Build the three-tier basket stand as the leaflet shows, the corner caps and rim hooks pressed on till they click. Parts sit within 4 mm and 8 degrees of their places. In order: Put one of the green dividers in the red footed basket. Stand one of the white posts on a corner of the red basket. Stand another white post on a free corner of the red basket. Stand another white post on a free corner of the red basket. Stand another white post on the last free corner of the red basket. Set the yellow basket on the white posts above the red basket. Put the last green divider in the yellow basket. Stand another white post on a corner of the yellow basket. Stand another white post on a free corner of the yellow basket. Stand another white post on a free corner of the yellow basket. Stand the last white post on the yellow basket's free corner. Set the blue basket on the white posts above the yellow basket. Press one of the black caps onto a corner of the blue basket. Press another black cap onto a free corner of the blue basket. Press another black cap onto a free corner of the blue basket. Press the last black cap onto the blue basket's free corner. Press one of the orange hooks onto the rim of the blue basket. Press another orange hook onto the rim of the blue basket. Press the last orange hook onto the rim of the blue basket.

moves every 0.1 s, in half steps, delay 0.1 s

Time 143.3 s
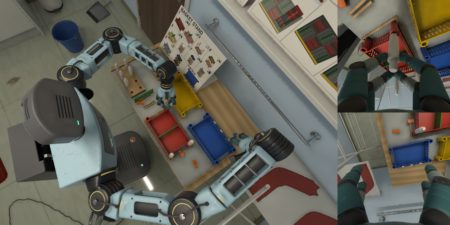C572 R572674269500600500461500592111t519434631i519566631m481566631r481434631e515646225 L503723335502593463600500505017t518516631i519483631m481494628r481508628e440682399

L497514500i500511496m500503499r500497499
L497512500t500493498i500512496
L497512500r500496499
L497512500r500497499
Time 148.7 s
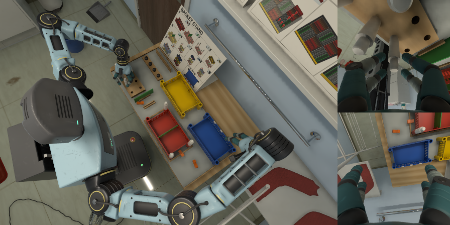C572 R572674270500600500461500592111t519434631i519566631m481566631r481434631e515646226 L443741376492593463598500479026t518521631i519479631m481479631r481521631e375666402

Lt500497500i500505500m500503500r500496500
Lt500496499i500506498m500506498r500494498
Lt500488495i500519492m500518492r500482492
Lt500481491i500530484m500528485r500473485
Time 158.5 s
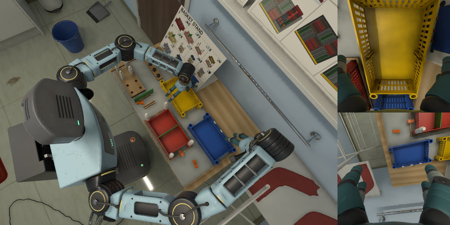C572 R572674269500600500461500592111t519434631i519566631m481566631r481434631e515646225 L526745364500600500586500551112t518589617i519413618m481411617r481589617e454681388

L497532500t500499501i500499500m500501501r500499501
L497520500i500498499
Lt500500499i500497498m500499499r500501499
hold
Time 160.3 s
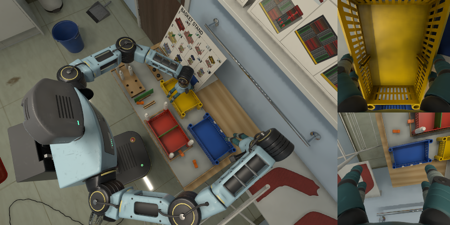C572 R572674269500600500461500592111t519434631i519566631m481566631r481434631e515646225 L526751364500600500586500551112t518576625i519422624m481423624r481576624e454684388

L496464499
L497424497
L496394496
L494374489500498500500
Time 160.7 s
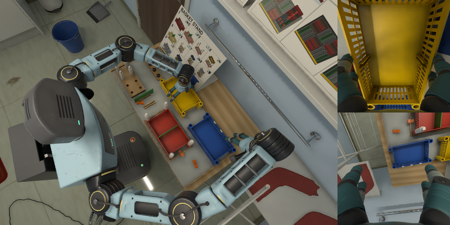C572 R573674270500600500461500592111t519434631i519566631m481566631r481434631e515646225 L526745364500600500586500551112t518575625i519422623m481423624r481576625e453682389

L490368482
L487370468500498500500
L484376454
L476390433
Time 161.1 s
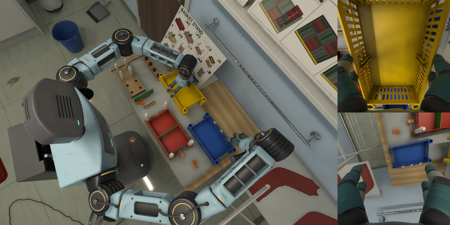C572 R572674269500600500461500592111t519434631i519566631m481566631r481434631e515646225 L525723361501600500586499552112t518575625i519422623m481423624r481576625e453672390

L472404414499498501500
L464428396i500541510m500542510r500462509
L460452383499498501500
L457474378501498501500
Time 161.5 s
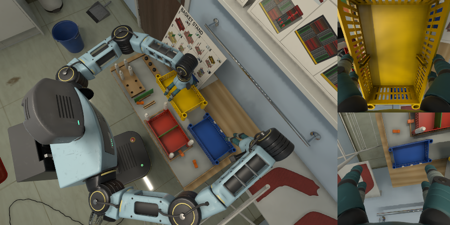C572 R572674269500600500461500592111t519434631i519566631m481566631r481434631e515646225 L520705347501600500585500553112t518575625i519422623m481423624r481576625e456665387

L457488375
L457500372499498501500
L455508373
L460516386
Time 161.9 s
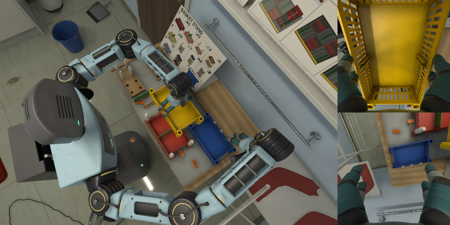C572 R572674269500600500461500592111t519434631i519566631m481566631r481434631e515646225 L513702325500600501584499554112t518575625i519422623m481423624r481576625e462663379

L466520406
L475526437
L484528465
L493520487
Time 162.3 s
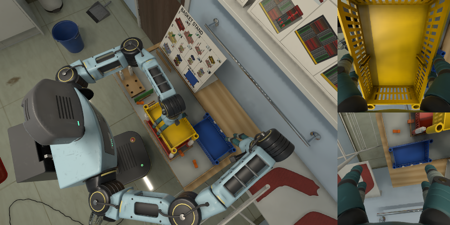C572 R572674269500600500461500592111t519434631i519566631m481566631r481434631e515646225 L507706307500600501584500554112t518575625i519422623m481423624r481576625e467664370

hold
hold
hold
hold
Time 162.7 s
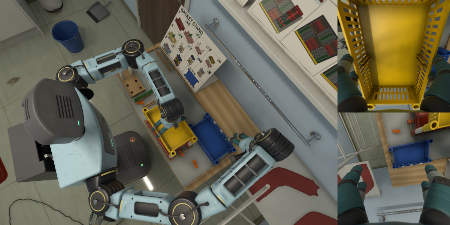C572 R572674269500600500461500592111t519434631i519566631m481566631r481434631e515646225 L507709305500600500584500554112t518575625i519422623m481423624r481576625e467665370

L497500500r500463509
L497504503
L497506503
L497508503
L497510500
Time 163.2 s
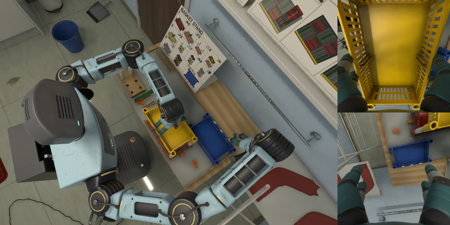C572 R572674269500600500461500592111t519434631i519566631m481566631r481434631e515646225 L507710305500600500584500554112t518575625i519422624m481423624r481576625e467666370

L497512500
L497512500
L496512501
L496512501
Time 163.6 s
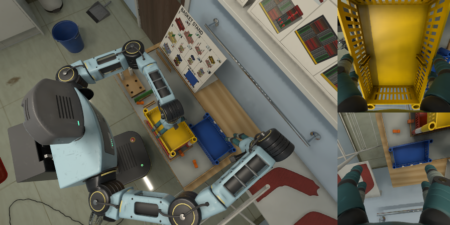C572 R572674269500600500461500592111t519434631i519566631m481566631r481434631e515646225 L507712305500600500584500554112t518575625i519422624m481423624r481576625e467667370

L496512501
L496510501
L497510500i501542510m501543510r501464509
L499510501
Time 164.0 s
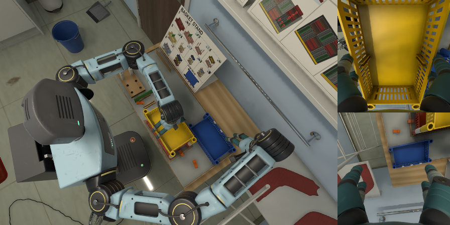C572 R572674269500600500461500592111t519434631i519566631m481566631r481434631e515646225 L507714305500600500584500554112t518575625i519422624m481423624r481576625e467668370

L499512501
L496508501
L496504501
L497498500
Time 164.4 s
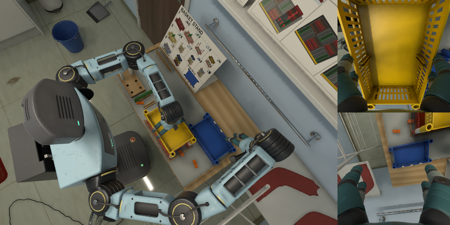C572 R572674269500600500461500592111t519434631i519566631m481566631r481434631e515646225 L507716305500600500584500554112t518576625i519422624m481423624r481576624e467669370

L499498501
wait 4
Lt499479507i501531510m501532510r501474508
Lt500493503i500510505m500510505r500492504
Lt500501499i500499499m500499499r500501499
Lt500503498i500497498m500497498r500503498
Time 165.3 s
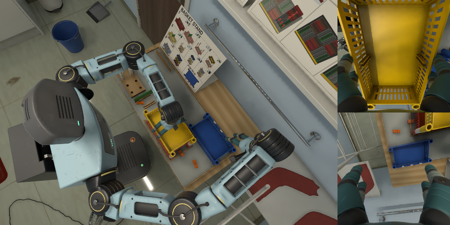C572 R572674269500600500461500592111t519434631i519566631m481566631r481434631e515646225 L507716305500600500584500554112t518576624i519422623m481422623r481577624e467669370

Lt500505497i500495497m500495497r500505497
Lt500509495i500492495m500492495r500509495
L496500501i500494497m500494497r500507496
hold
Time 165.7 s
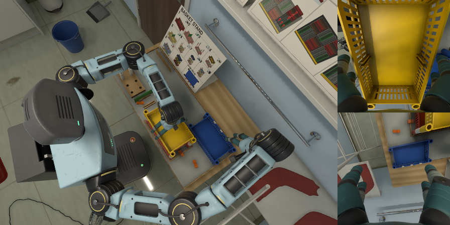C572 R572674269500600500461500592111t519434631i519566631m481566631r481434631e515646225 L507716305500600500584500554112t518584620i519416620m481416620r481583620e467669370

L496496501r500502499
L497482500
L496462501501502499500
L494434506501508499500
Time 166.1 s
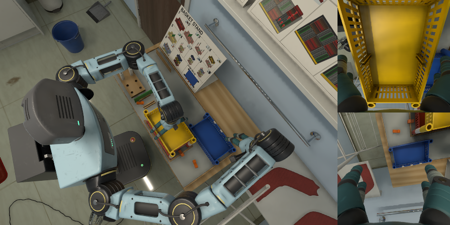C572 R572674269500600500461500592111t519434631i519566631m481566631r481434631e515646225 L507715305500600500584500554112t518587619i519413618m481413619r481586619e467668370

L488412516500518500500t500494503i500506503m500506503r500494503e493450504
L474404536500528500500t500488507i500512507m500512507r500488507e476436527
L459410557500538500500t500488507i500512507m500512507r500488507e460430547
L448430577500544500500t500489507i500511507m500511507r500489507e445442566
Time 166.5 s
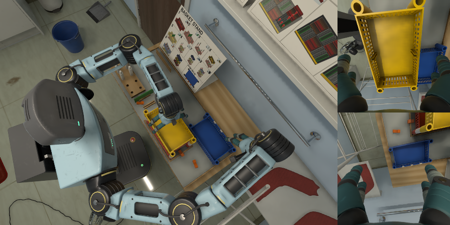C572 R573674269500600500461500592111t519434631i519566631m481566631r481434631e515646225 L504700309501600500590499543112t518579623i519420622m481420623r481580623e466660372

L442454586500546503500t500489507i500512507m500512507r500489507e438464573
L439480589500546503500t500490505i500511506m500511506r500489506
L442498586501546501500t500489503i500511504m500511504r500489504
L443514582501546501500t500489501i500510502m500510502r500489502
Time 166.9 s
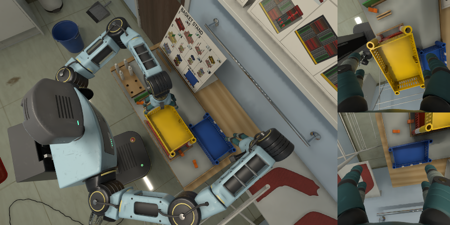C572 R572674269500600500461500592111t519434631i519566631m481566631r481434631e515646225 L495692324501600499599499516112t518566631i519433630m481433630r481567630e455653385

L446526579503546503500t500488500i500514500m500513500r500487500
L449536573503546503500t500488500i500512500m500512500r500488500
L452544570503548503500t500488500i500511500m500511500r500489500
L454552564500548503500t500488500i500512500m500512500r500488500
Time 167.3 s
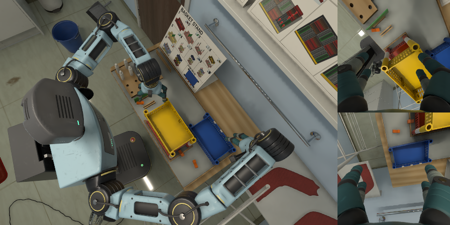C572 R572674269500600500461500592111t519434631i519566631m481566631r481434631e515646225 L486697338501600500599499487088t518551631i519447631m481447631r481553631e443658397

L457556562500546503500t500488500i500512500m500512500r500488500
L459562557501546501500t500488500i500512500m500511500r500489500
L461568554501546501500t500488500i500512500m500511500r500489500
L464576549501546501500t500488500i500512500m500511500r500488500
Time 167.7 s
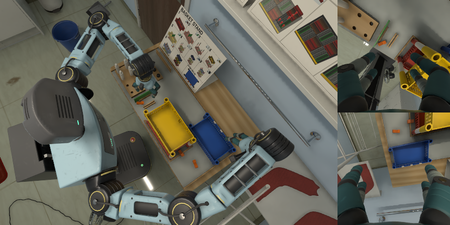C572 R572674270500600500461500592111t519434631i519566631m481566631r481434631e515646226 L478707349500600500591500458061t518536631i519460631m481459631r481541631e430665405

L467582546501546501500t500488500i500512500m500512500r500488500
L470590540500546500500t500488500i500512500m500512500r500488500
L472598537500546500500t500494500i500512500m500512500r500488500
L476608530501544499500t500494500i500511500m500512500r500488500
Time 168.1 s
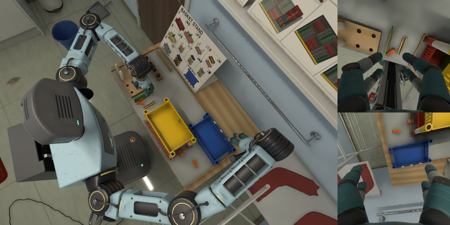C572 R572674270500600500461500592111t519434631i519566631m481566631r481434631e515646226 L473723357500600500575500434033t518522631i519473631m481472631r481527631e417672408

L481614523501542499500t500495499i500506499m500506499r500494499
L487608513501534499500t500486496i500516494m500517494r500484494
L493596507501522499500t500496499i500506498m500507498r500493498
L497574503501512499500t500493497i500514495m500514495r500486495
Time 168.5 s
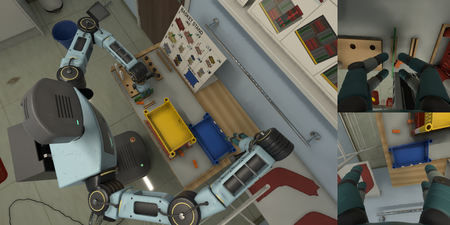C572 R572674270500600500461500592111t519434631i519566631m481566631r481434631e515646226 L470743362500600500557500418010t518512629i519486629m481486629r481514629e411678409

L499552499t500507502i500495503m500495503r500505503
L499526499t500506502
L499510499i500491503m500491503r500509503
Lm500495501r500505501
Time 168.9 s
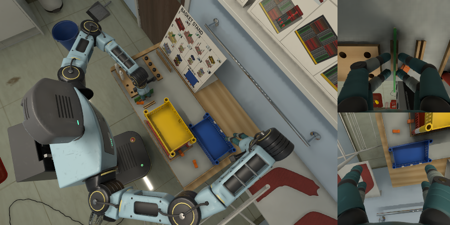C572 R572674270500600500461500592111t519434631i519566631m481566631r481434631e515646226 L470752362500600500554500416015t518516631i519485630m481485630r481515630e411682408

Li500498500m500498500r500502500
hold
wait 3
L500500497
hold
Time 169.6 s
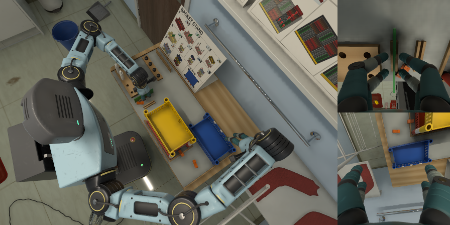C572 R572674270500600500461500592111t519434631i519566631m481566631r481434631e515646226 L470752362500600500554500416019t518517631i519482631m481482631r481518631e411682408

hold
L499498499
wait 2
Lt500495500i500504500m500504500r500496500
hold
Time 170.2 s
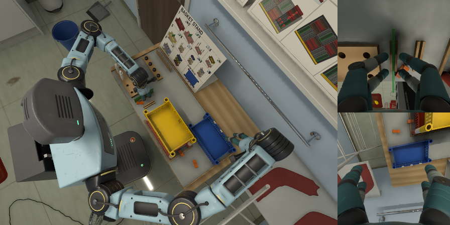C572 R572674270500600500461500592111t519434631i519566631m481566631r481434631e515646226 L470752362500600500554500416019t518517631i519483631m481482631r481518631e411682408

Lt500495500m500504500r500496500
Lt500495500i500504500m500504500r500496500
Lt500495500i500504500m500504500r500496500
Lt500495500i500504500m500504500r500496500
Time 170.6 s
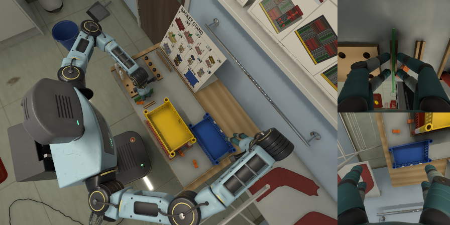C572 R572674270500600500461500592111t519434631i519566631m481566631r481434631e515646226 L470752362500600500554500416008t518511631i519487631m481487631r481513631e411682408

Lt500495500i500504500m500504500r500496500
Lt500496500i500504500m500504500r500496500
L499490499t500500499i500499500m500499500r500496500
L497476500t500500499i500499500m500499500r500496500
